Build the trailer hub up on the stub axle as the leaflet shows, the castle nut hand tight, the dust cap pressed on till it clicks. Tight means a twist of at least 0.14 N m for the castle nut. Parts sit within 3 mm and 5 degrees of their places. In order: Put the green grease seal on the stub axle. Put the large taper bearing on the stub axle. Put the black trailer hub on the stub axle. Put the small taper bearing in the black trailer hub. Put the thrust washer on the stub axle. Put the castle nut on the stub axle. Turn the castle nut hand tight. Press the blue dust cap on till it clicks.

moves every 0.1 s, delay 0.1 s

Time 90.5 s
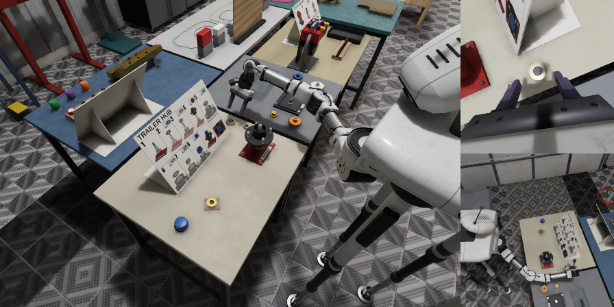C550 R498722498466587463427500568068e588677462

R491521490
R490524490
R490522491
R493516493
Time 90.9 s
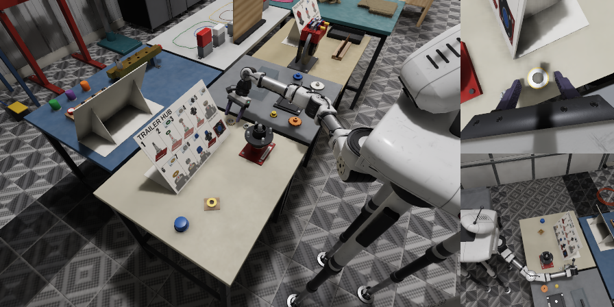C550 R494731494466587463427500568068e587681462

R496509496
hold
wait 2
R501500500500500500466
hold
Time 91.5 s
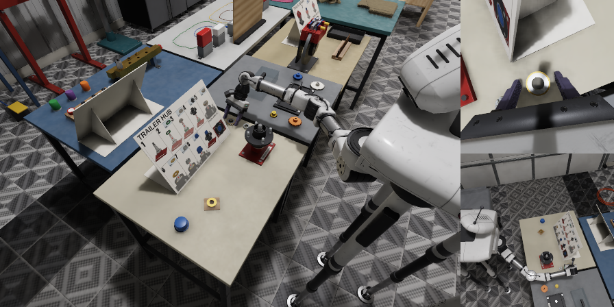C550 R493734493466587463427500568068e586683461

hold
hold
hold
hold
